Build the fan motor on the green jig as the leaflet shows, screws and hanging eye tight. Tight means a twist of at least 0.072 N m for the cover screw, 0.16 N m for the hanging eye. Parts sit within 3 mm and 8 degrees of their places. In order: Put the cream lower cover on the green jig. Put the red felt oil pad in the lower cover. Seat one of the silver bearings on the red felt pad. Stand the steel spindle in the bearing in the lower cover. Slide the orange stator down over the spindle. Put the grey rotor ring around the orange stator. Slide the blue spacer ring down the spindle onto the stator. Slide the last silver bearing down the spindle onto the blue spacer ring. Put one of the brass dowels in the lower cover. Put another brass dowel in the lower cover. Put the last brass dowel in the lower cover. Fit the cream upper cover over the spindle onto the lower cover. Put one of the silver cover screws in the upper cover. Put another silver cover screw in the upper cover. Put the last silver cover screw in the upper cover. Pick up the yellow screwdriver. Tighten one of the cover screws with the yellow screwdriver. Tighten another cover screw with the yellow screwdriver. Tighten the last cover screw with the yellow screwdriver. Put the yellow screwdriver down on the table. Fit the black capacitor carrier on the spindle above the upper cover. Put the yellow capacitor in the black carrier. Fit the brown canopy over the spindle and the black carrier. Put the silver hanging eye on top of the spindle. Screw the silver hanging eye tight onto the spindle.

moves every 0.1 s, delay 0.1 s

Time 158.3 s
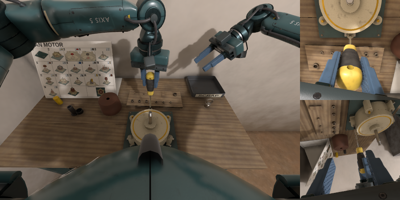C548 R548555347427566480526500404052e613525288 L502566328501600503403501525033e428514308 E500549

L497492500499468503500
L498494499500450503500
L501498499501442501500
L501500501501440500500
L500500501501440500500e501488496
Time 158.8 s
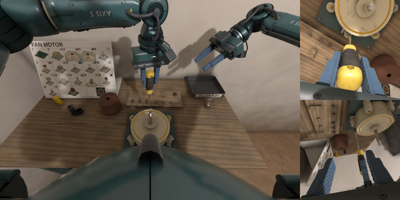C548 R548555347427566480526500404052e613524287 L502564328498600501412499452033e429509306 E500549

L500500500501440500500
L501499500501440500500
L501499500501440500500
L500500500501439500500
L500500500501440500500e501487495
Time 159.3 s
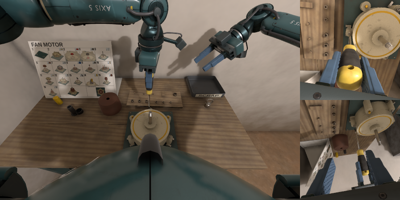C548 R548555347427566480526500404052e613524287 L502564328499600500503500400033e430504304 E500549

L500500500501440500500
L500499500501440500500
L500500500500439500500
L500499500500439500500e505485493
L500499500501439500500
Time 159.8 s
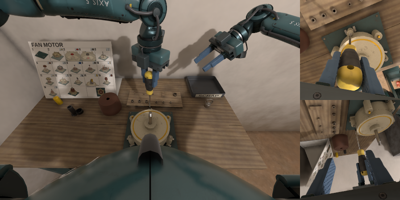C548 R548556347427566480526500404052e613525287 L502565328500600500590500457033e431497301 E500549

L500499500501440501500
L500500500500440500500
L501500500500439500500
L501499500500440500500e510482489
L500499500500440500500
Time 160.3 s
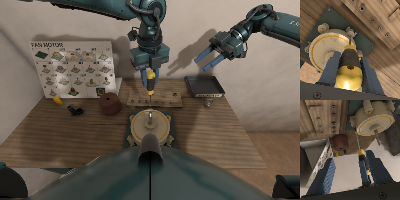C548 R548556347427566480526500404052e613525287 L502565328500600501579499561033e435489297 E500549

L500499499500440500500
L500500499500443500500
L500500500500464500500
L500500500500486500500
hold
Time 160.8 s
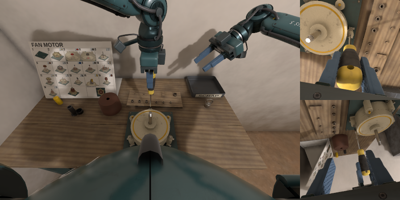C548 R548556347427566480526500404052e613525287 L501565328500600502506498600033e439483293 E500549

hold
L500501500
L500503501
L499507501
L500510500500504500500
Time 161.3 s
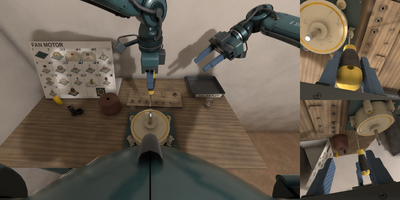C548 R548556347427566480526500404052e613525287 L501566328500600502504498600033e439483293 E500549

L500508500500525500500
L500505500500547500500
L499505501500559500500
L499505500499562500500
L499505500499563500500
